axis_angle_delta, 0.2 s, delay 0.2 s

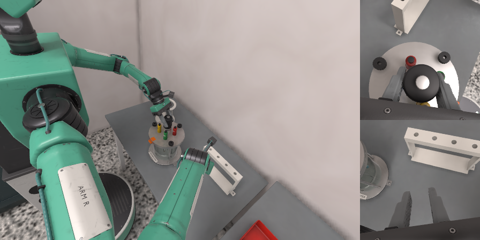R 493 -404 273, 50 28 -82, 49 -87 0, 28. L 507 -114 264, 24 -53 -82, -92 -40 0, 44. Base. Camera 132 -666 895, 47 57 -67, 83 -54 12

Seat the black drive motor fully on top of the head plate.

right position: 0.0 0.0 0.0
left position: 0.0 0.0 -0.4; rotation: 0.74 0.43 0.52 0.2; gripper: 6.0
base: 0.0 0.0 0.0
